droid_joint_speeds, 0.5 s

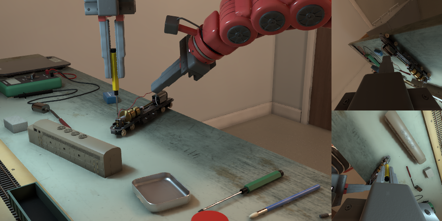R joints 50 27 -31 -1 -8 -28 -41, 655 -189 972, 0 0 -100, 81 -58 0, 10. L joints -40 6 9 19 50 -19 -173, 527 -247 909, 23 -75 -62, 45 65 -61, 0. Torso joints 833. Camera 991 447 1140, -54 -78 -32, -82 58 -3

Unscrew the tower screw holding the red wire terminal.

[0.00, 0.00, 0.00, 0.00, 0.00, 0.00, 0.00, 0.99, 0.00, 0.00, 0.00, 0.00, 0.00, 0.00, 0.00, 1.00, 0.000]
